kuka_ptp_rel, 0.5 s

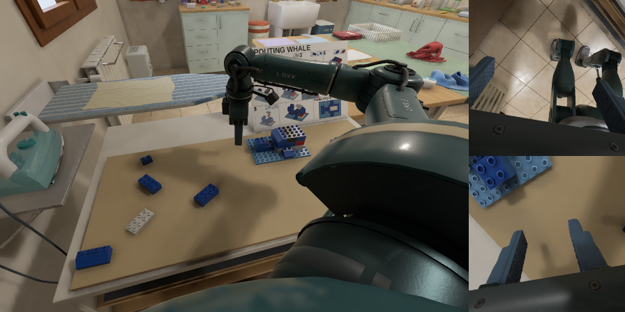R joints 74 75 -73 99 -94 93 -17, 430 -421 933, 1 -1 -100, -66 75 -1, 47. L joints -6 121 33 125 -50 91 -133, 301 282 1125, 0 0 -100, 0 -100 0, 110. Torso joints 374. Base. Head -45 43. Camera 88 -59 1307, 52 -52 -68, -71 -71 0

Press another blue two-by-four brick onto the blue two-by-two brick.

R: PTP_REL {A1 1.41, A2 -16.59, A3 0.27, A4 -1.73, A5 -3.06, A6 3.75, A7 26.15}
L: PTP_REL {A1 0.04, A2 -0.07, A3 -0.04, A4 0.01, A5 -0.04, A6 0.03, A7 -0.02}
